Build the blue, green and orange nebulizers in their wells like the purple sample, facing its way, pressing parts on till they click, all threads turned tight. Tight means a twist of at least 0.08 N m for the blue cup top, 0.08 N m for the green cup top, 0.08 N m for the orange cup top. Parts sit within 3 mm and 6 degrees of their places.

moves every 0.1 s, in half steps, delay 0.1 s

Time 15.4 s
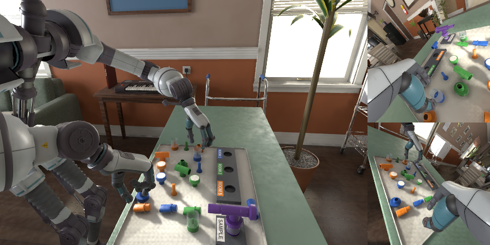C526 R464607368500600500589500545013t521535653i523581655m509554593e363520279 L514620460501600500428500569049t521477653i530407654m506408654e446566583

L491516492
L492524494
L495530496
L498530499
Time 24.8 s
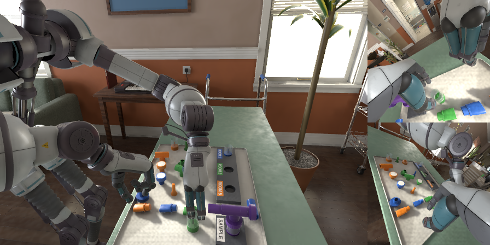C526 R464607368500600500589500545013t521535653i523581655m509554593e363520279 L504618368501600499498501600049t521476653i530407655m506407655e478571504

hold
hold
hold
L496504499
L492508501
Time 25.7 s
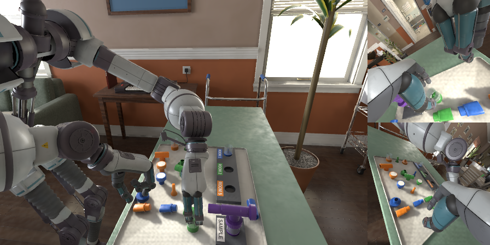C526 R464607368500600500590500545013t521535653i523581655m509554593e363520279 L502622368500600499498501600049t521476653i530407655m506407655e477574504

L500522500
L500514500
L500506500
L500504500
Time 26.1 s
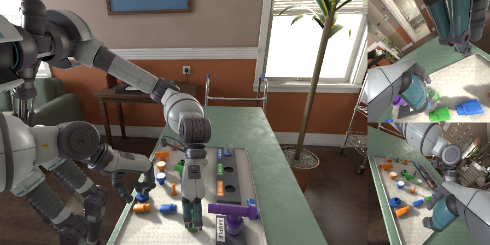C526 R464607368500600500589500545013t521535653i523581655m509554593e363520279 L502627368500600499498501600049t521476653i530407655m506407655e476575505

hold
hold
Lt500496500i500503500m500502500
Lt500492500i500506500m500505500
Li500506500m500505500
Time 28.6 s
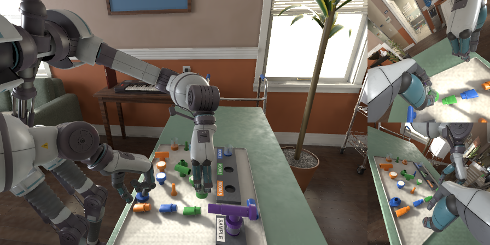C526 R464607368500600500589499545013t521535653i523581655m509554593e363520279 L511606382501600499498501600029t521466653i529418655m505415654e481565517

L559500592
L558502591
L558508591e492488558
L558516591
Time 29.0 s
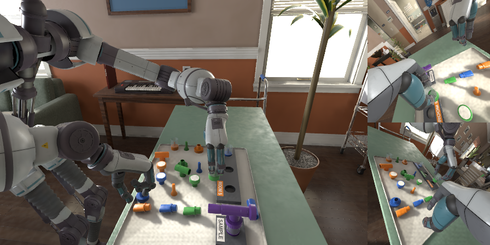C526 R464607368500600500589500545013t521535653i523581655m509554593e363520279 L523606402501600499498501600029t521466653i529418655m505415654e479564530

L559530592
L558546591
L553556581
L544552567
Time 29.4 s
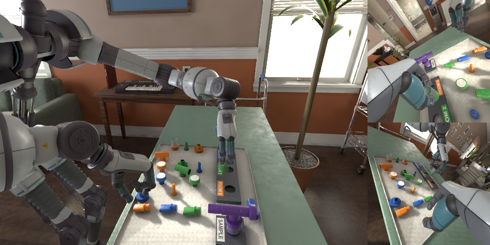C526 R464607368500600500589500545013t521535653i523581655m509554593e363520279 L535612421500600499498501600029t521466653i529418655m505415654e476564541

L531540548e492504516
L517524529
L508510512
hold
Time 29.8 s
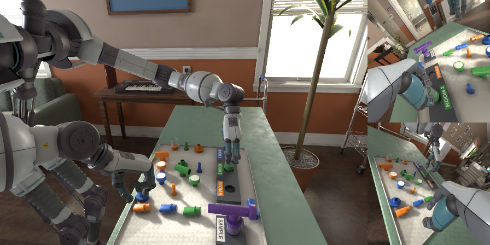C526 R464607368500600500589500545013t521535653i523581655m509554593e363520279 L543620432500600499498501600029t521466653i529418655m505415654e473565545

hold
hold
L500500500
L500504503
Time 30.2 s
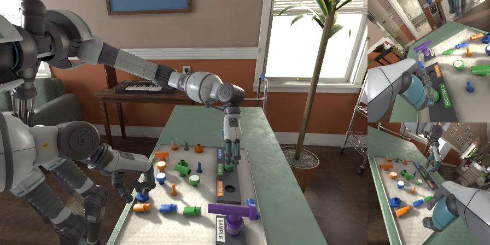C526 R464607368500600500589500545013t521535653i523581655m509554593e363520279 L543621432500600499498501600029t521466653i529418655m505415654e473565544

L499508504498500499500
L497512503
L499512502
L500512500
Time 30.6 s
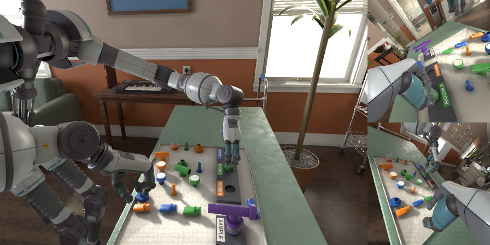C526 R464607368500600500589500545013t521535653i523581655m509554593e363520279 L543622432501600499498501600029t521466653i529418655m505415654e473566545

L500512500
L500512500
L500510500
L500510500t501488497m501505498
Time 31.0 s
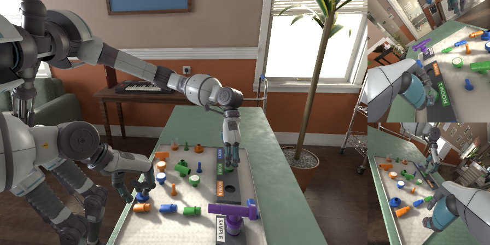C526 R464607368500600500589500545013t521535653i523581655m509554593e363520279 L543625432501600499498501600029t521466653i529418655m505415654e472567545

L500510500498500499500
hold
hold
hold
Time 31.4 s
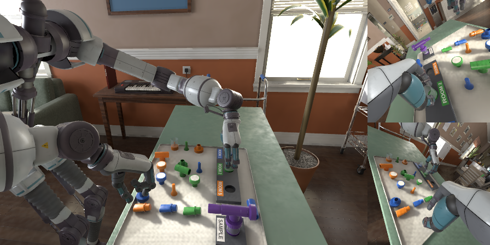C526 R464607368500600500589500545013t521535653i523581655m509554593e363520279 L543626432501600498498502600029t521466653i529418655m506416654e472568545

Lt501490498i500507498m500503499
Lt500497500i500502500m500501500
Lt500501500i500499500m500499500
hold
L500498500i500499500m500499500
L500494500t500501500i500499500m500499500
L499480502t500503500i500497500m500497500
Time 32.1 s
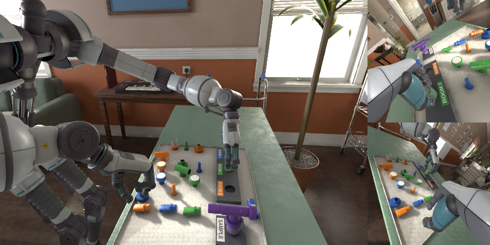C526 R464607368500600500589500545013t521535653i523581655m509554593e363520279 L543626432501600498498502600033t521468653i530416655m506414654e472568545

L494466508500498500500t500507500i500491500m500493500
L479458519500494500500t500508500m500493500
L461460535500490500500m500496500
L443472551502486501500e466484580
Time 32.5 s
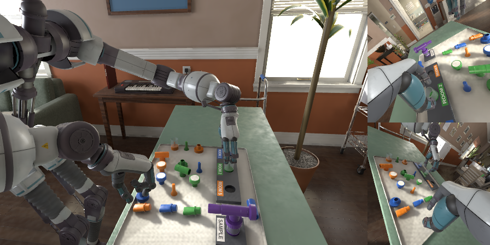C526 R464607368500600500589500545013t521535653i523581655m509554593e363520279 L540619435502600498495502600047t521475653i530408655m506407654e471566548

L430486567500482503500e452486595
L421496572500480503500e441490601
L417502577499478502500e432492602
L418500575500478500500e429486597
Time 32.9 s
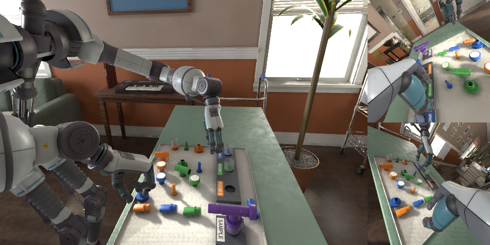C526 R464607368500600500589500545013t521535653i523581655m509554593e363520279 L525616449501600499482501598050t521477653i530407655m506407654e462564567

L418500575502478501500e427478590
L417500574500478503500
L418500575500478503500
L418500575500480503500
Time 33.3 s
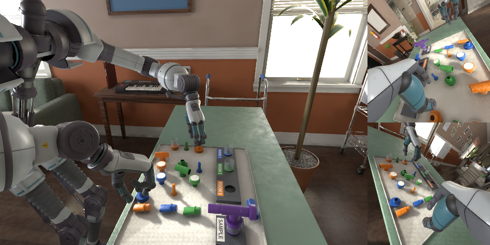C526 R464607368500600500589500545013t521535653i523581655m509554593e363520279 L508616464501600499466502594050t521477653i530407655m506407654e446560587

L419500574502480501500
L427504567502482501500
L438508558500484503500
L456514542500488503500
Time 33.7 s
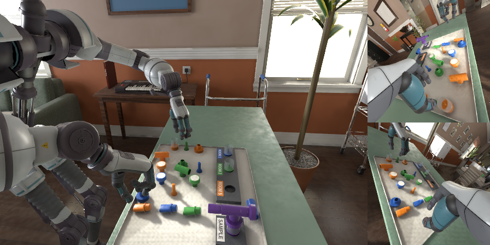C526 R464607368500600500589499545013t521535653i523581655m509554593e363520279 L492617479501600499453501588050t521477653i530407655m506407654e429552602

L473518524
L488512511502498501500
L497506503
hold
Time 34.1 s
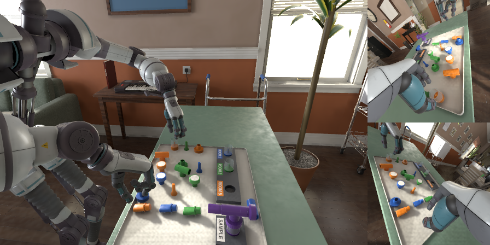C526 R464607368500600500590500545013t521535653i523581655m509554593e363520279 L486619484500600500449500586050t521477653i530407655m506407654e422548607

L501500498500500500500
L500500500
L496502499
L493508497
L494516495
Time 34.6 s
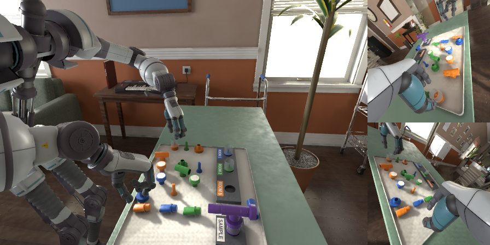C526 R464607368500600500589500545013t521535653i523581655m509554593e363520279 L486620484500600500449500586050t521477653i530407655m506407654e422548607

L494526495
L496532499
L497532500
L498524499
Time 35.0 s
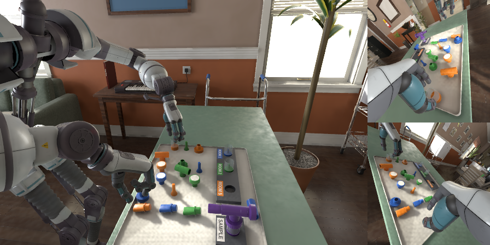C526 R464607368500600500589500545013t521535653i523581655m509554593e363520279 L485624483500600500449500586050t521477653i530407655m506407654e422550607

L501514498
L500506500
L500502500
hold
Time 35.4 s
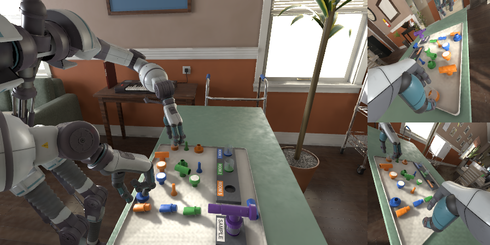C526 R464607368500600500589500545013t521535653i523581655m509554593e363520279 L485628483500600500449500586050t521477653i530407655m506407654e422552606

hold
Lt501495500i500505500m500503500
Lt501494500i500506500m500505500
Li500506500
Lt500496500i500506500m500505500
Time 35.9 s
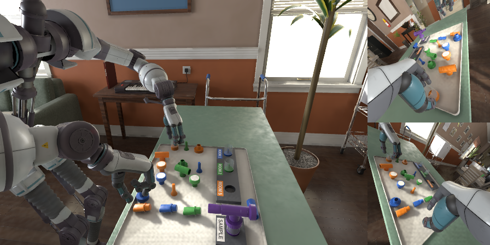C526 R464607368500600500589500545013t521535653i523581655m509554593e363520279 L485628483500600500449500586043t521473653i530411655m506409654e422552606

Lt500497500i500506500m500505500
Lt500497500i500506500m500505500
Lt500497500i500506500m500505500
Lt500501500i500501499m500505500
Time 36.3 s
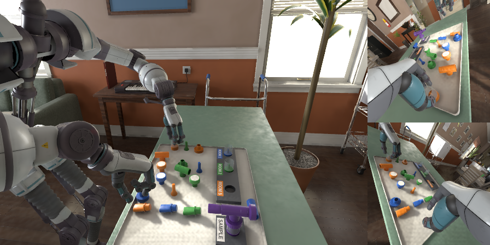C526 R464607368500600500589500545013t521535653i523581655m509554593e363520279 L485628483500600500449500586033t522470653i530418655m506416654e422552606

Lt500499500i500503499m499500500
Lt500493499i500506499m500500499
Lt501487497i500508498m500501499
Lt501486497i500509498m500503499
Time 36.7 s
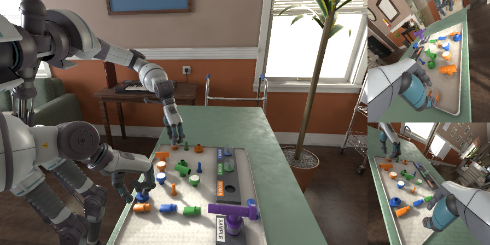C526 R464607368500600500589500545013t521535653i523581655m509554593e363520279 L485628483500600500449500586031t521470653i530420655m505417654e422552606

L504496495i500510497m500505499
L510486485e515500494
L521468468t502487497
L537446448
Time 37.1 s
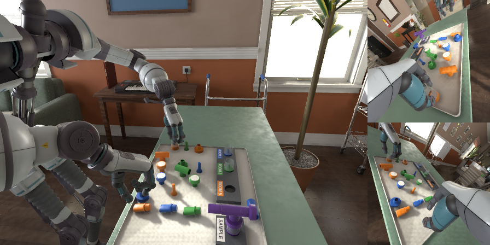C526 R464607368500600500589500545013t521535653i523581655m509554593e363520279 L486627482500600500449500586029t521469653i530420655m505418654e423552605

L551434428
L559434411t501486497i499510497
L564450405
L565470404
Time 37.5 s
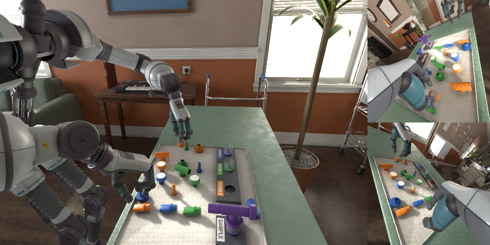C526 R464607368500600500589500545013t521535653i523581655m509554593e363520279 L495615468500600500449500586029t522468653i530420655m505418654e436558595

L563486404e579534412
L563494404e573528410
L564498405e567526408
L564500405e561522405
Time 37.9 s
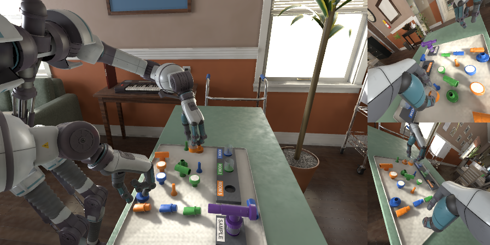C526 R464607368500600500589500545013t521535653i523581655m509554593e363520279 L508610448499600500449500586029t521468653i530420655m505418654e453565577

L563502404e557518405
L564498405
L564504405
L564514405
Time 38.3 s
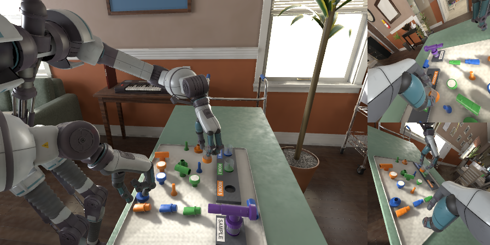C526 R464607368500600500590500545013t521535653i523581655m509554593e363520279 L522610428499600500449499586029t521468653i530420655m505418654e466569556

L560530410
L554542420498498496500
L542544439
L528536459
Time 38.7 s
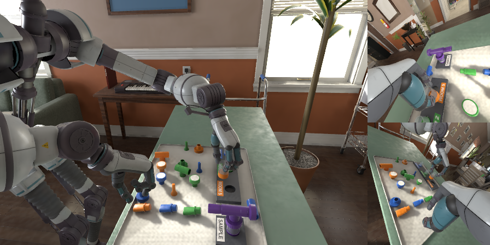C526 R464607368500600500590500545013t521535653i523581655m509554593e363520279 L534615409499600500449500586029t521468653i530420655m505418654e473571535

L516520480
L505510494498500499500
hold
hold
